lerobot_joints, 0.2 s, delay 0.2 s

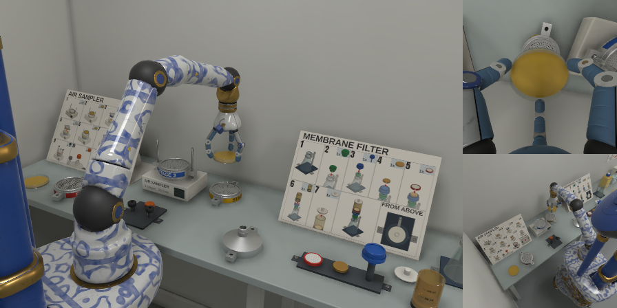R joints -20 35 -21 72 13 74 -85, 599 68 171, 1 0 -100, 10 100 0, 89, tips 0 -53 146, 45 26 147, -45 26 147. Torso joints 436. Base. Camera -411 -763 724, 72 58 -39, 64 -77 4
{"j1.pos": -20.3, "j2.pos": 35.5, "j3.pos": -21.5, "j4.pos": 71.7, "j5.pos": 12.5, "j6.pos": 74.4, "j7.pos": -85.2, "grip.pos": 62, "thumb_x.pos": 0.0, "thumb_y.pos": -53.2, "thumb_z.pos": 146.4, "index_x.pos": 45.1, "index_y.pos": 25.7, "index_z.pos": 146.9, "middle_x.pos": -45.0, "middle_y.pos": 25.8, "middle_z.pos": 146.9, "t1.pos": 436.3, "forward.pos": 0.0, "left.pos": 0.0, "turn_left.pos": 0.0}

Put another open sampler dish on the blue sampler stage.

{"j1.pos": -26.0, "j2.pos": 29.3, "j3.pos": -17.0, "j4.pos": 73.3, "j5.pos": 8.1, "j6.pos": 78.6, "j7.pos": -92.7, "grip.pos": 52, "thumb_x.pos": 0.0, "thumb_y.pos": -45.7, "thumb_z.pos": 145.9, "index_x.pos": 34.2, "index_y.pos": 20.3, "index_z.pos": 145.9, "middle_x.pos": -34.2, "middle_y.pos": 19.7, "middle_z.pos": 145.9, "t1.pos": 436.3, "forward.pos": 0.0, "left.pos": 0.1, "turn_left.pos": 0.0}
